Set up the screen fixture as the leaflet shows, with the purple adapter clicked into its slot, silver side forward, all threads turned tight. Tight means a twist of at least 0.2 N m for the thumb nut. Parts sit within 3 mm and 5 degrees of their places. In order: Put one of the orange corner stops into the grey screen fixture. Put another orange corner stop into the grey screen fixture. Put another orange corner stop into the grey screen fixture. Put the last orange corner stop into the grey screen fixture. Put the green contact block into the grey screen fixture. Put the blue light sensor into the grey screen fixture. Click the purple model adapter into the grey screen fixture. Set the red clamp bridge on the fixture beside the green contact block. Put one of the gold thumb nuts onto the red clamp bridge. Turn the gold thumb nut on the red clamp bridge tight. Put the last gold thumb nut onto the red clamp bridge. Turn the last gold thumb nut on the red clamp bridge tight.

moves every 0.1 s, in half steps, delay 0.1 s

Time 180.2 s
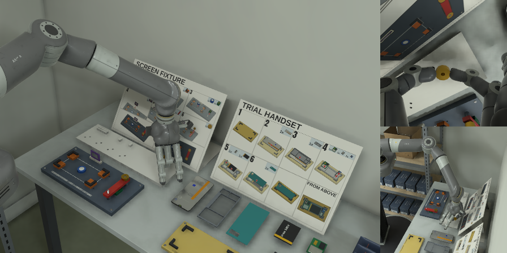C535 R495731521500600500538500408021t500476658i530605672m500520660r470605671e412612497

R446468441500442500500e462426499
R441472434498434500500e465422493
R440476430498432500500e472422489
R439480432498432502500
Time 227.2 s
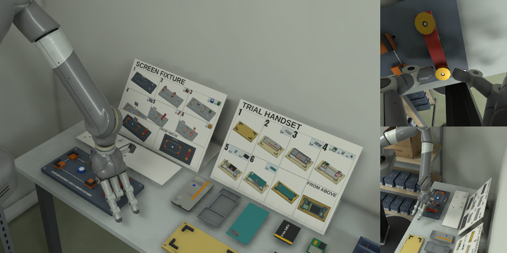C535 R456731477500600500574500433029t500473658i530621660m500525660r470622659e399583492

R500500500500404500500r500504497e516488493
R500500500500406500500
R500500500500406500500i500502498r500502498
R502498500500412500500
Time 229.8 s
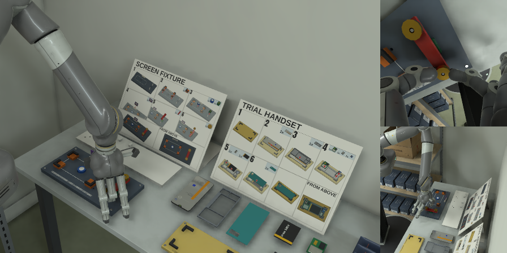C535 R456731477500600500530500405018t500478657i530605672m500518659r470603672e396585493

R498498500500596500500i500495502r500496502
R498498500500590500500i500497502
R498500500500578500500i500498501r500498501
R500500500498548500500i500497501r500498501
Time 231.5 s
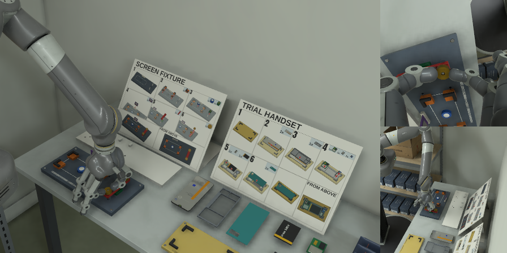C535 R456731477500600500417501444018t500478657i530595677m500519659r470594677e385594496

R498502500500570500500
R501502492498534500500
hold
hold
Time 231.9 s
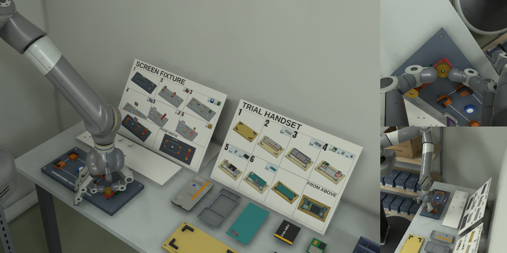C535 R455731478500600500402500479017t500478657i530595677m500517659r470594677e383596497

Rt500510495m500484491
Rt500503499m500495498
Rt500499500m500501500
R502500490t500498500m500502500
R499494492t500497500m500502500
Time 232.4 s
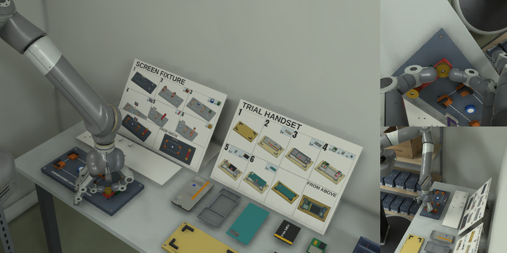C535 R455730478501600500402500479020t500476657i530595677m500519659r470594677e383596497

R499486496t500496500i500502499m500504499r500502499
R497470504502500498500t500487501i500516491m500514500r500516491e487480494
R497456508504500499500t500485508i500519489m500521512r500519489
R489444516507498495500t500482517i500519488m500520517r500519488
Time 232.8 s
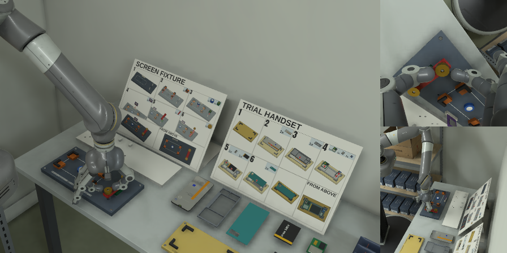C535 R455726478501600501402501479037t500468658i530604672m500529660r470603672e381591495

R483434525510498492500i500515489r500515489
R481430527510500490500t500494509i500511492r500511491
R481434527510500490500i500507494m500501502r500507494
R483446525510500492500t500500501r500504497
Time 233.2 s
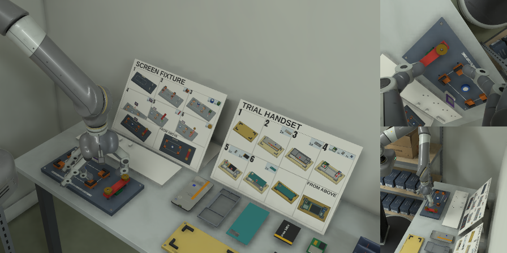C535 R452711483507599508403509479069t500453674i530623658m500545676r470622659e370578488

R487456524510500492500i500502498
R490466521507500493500t500500499i500504496
R489476514505500495500
R495490507
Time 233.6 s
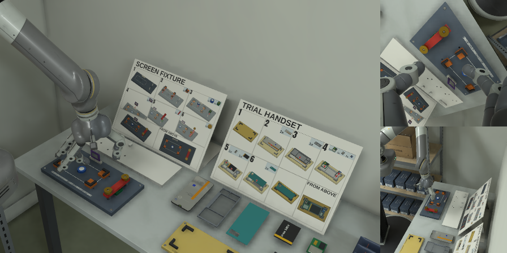C535 R449702488513598514403516480070t500453675i530622660m500546677r470625657e362572483

R499500504502500498500i500503497
hold
R500500500
hold
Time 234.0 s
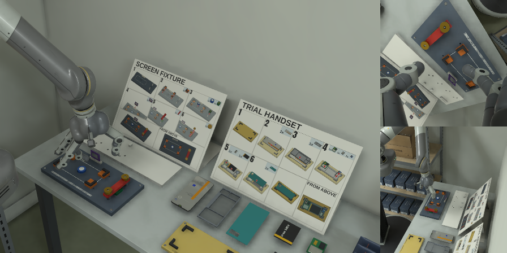C535 R448702489514598516404517480071t500452675i530621660m500546677r470625657e362572482

Ri500503497
hold
hold
Ri500503497
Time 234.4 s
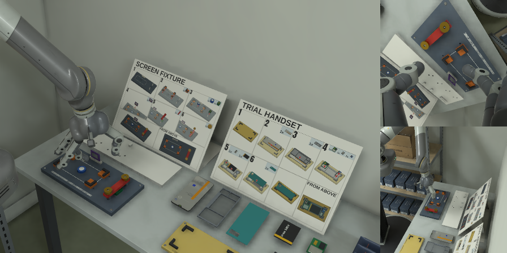C535 R448701489514598516404517480071t500452675i530620661m500546677r470625657e362572482

hold
Ri500503497
Ri500503497
Ri500503497
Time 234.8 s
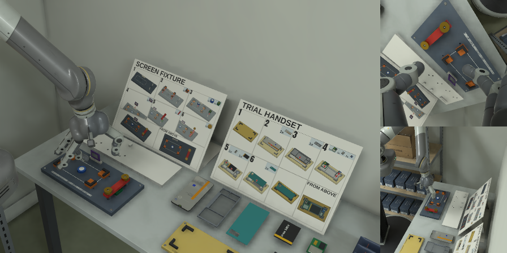C535 R448701489514598516404517480071t500452675i530618663m500546677r470625657e362572482

Ri500503497
hold
hold
hold
hold
Ri500506495
hold
hold
Ri500505496
Ri500505496
Ri500505496
Ri500504496
hold
Ri500503497
hold
Ri500505496
hold
Ri500502498
done
